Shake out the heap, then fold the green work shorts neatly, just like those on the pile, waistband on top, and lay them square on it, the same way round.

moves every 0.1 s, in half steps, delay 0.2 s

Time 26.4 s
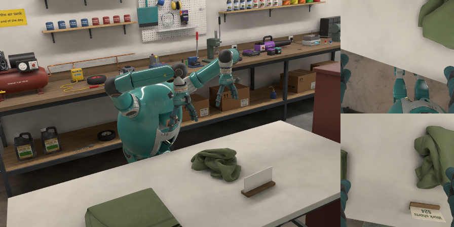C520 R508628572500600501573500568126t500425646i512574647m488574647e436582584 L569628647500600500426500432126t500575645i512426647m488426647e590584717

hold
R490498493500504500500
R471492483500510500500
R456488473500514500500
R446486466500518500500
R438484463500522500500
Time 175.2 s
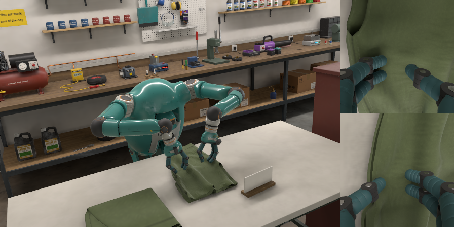C520 R500685579522597510587476542027t500475647i512519646m488519647e414628582 L534684595478597490413476458026t500520646i512478648m488477648e586627665

R506474494498498503500i500503500m500503500e516482498 L508476496499498494500
R511476495496498507500t500498499i500504500m500504500e521480497 L513476494498496492500t500504500i500497500m500498500
R514478493494498506500t500498500i500503500 L521478495499496490500i500497500m500497500
R518480491493496507500t500496500i500505500m500505500 L528480490501496488500t500503500i500497500m500497500
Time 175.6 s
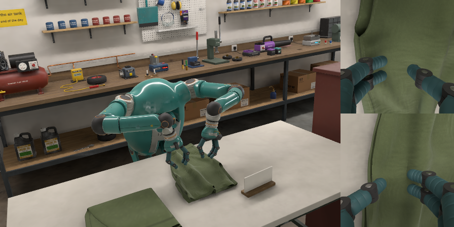C520 R501680578520598509587478543028t500476645i512522646m488522647e415625582 L535679595481597489412478457028t500523646i512478647m488478647e585625665

R526476486493496507500 L535480487501496488500t500504500i500496500m500496500
R529478481493498507500t500496500i500504500m500504500 L541482486499496490500
R533480479493498507500t500496500i500504500m500504500 L550482483499496490500t500505500i500495500m500496500
R538482480493496507500t500496500i500504500m500504500 L557482480499496490500t500503500i500497500
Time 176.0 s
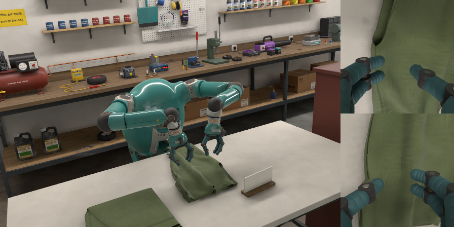C520 R507674574514599504587486546038t500472645i512527646m488527647e425622581 L544674592490599488412486454037t500528646i512474647m488474647e585620665

R542482477493496507500t500496500i500504500m500504500 L562482479499496490500t500505500i500495500m500495500
R545482472493498507500t500496500i500504500m500504500 L568484478501496488500t500503500i500497500m500497500
R549484470494498506500t500496500i500504500m500504500 L573486477501496488500t500505500i500495500m500495500
R553486471494496506500t500496500i500504500m500504500 L577488475501496488500t500503500i500497500
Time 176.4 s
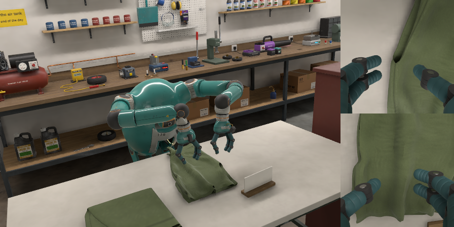C520 R515670569509600499587493549047t500467645i512531646m488531647e437620582 L557670587498599488413492451046t500532646i512469647m488469647e584618664

R554488469493496507500t500496500i500504500m500504500 L581490472498496489500t500505500i500495500m500495500
R553488471493498507500 L579492476498496489500m500496500
R534494482i500502500m500502500 L551494486
R512498493497500501500
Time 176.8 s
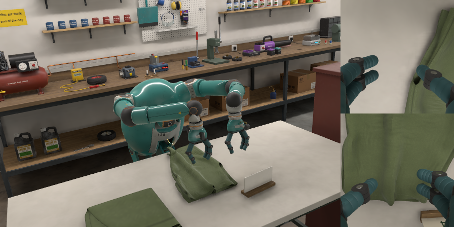C520 R526668563504600496586499551055t500463645i512535646m488535647e450619585 L573668582505599488414498449054t500536646i512465647m488465647e582617663

L498500499
hold
hold
R500500500 B505495496
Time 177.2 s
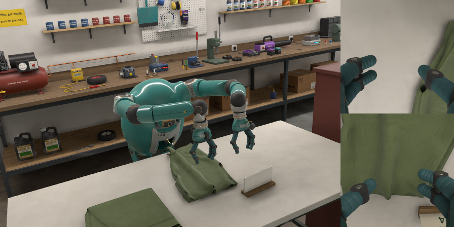C520 R529667561503600494586500551057t500462645i512536646m488536647e456618587 L577667581507599488414500449057t500538646i512464647m488463647e581616662

B512487489
B519479482
B524473477
B525472477
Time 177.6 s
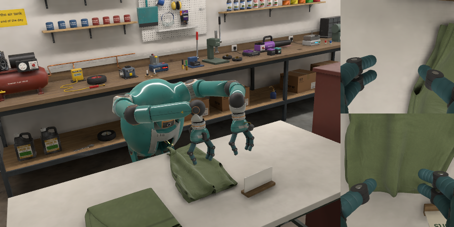C520 R524667556503600493587501549057t500462645i512536646m488536647e453618584 L573667575506599487413499450057t500538646i512463647m488463647e580616657

B521476480
B515483486
B507492493
hold
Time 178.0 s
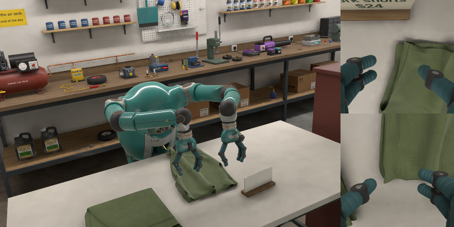C520 R508667536503600494590500543057t500462645i512536646m488536647e438618568 L558668551506599488410500457057t500538646i512463647m488463647e569617632

L504498505
hold
hold
hold
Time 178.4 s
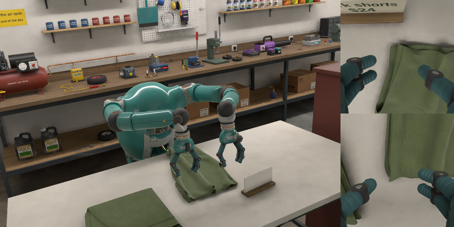C520 R508667536503600493590500543057t500462645i512536646m488536647e438618568 L558667552506599487410500457057t500538646i512463647m488463647e569616632

hold
hold
R499522490503500499500t500501500i500499500m500499500 L499520502502502504500t500499500i500501500m500501500
R499544480505500496500 L496542502503504507500
R500552478507500497500t500504500i500497500m500497500 L496550502503504507500t500495499i500504499m500503499
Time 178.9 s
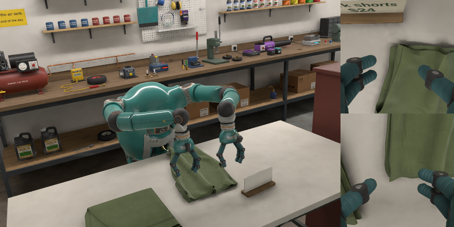C520 R508667536503600494590500543057t500462645i512536646m488536647e438619568 L558668551505599487410499457057t500538646i512463647m488463647e569617631

R501544481507500497500t500500501i500499500m500499500 L498544503503504507500t500499500i500501500m500501500
R500542486505500496500t500505500i500496500m500496500 L497540505504504508500t500499500i500501500m500501500
R499540487505500496500t500501500i500499500m500499500 L498538503504502508500t500499500
R498536489505498496500 L499534502503502509500t500499500m500501500
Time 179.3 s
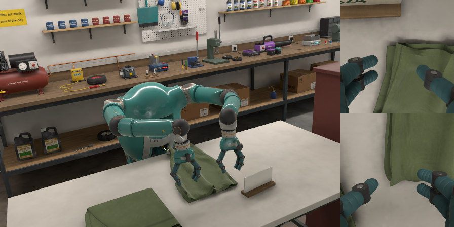C520 R508677532505600498590496543053t500465645i512535646m488535647e439624568 L557677552500599490409496460052t500535645i512466646m488465646e570622631

R500532493505498496500t500499500 L500532500502504508500
R499530497504500498500t500499500 L500530500
R500526500 L500526500
R500524500 L500524500
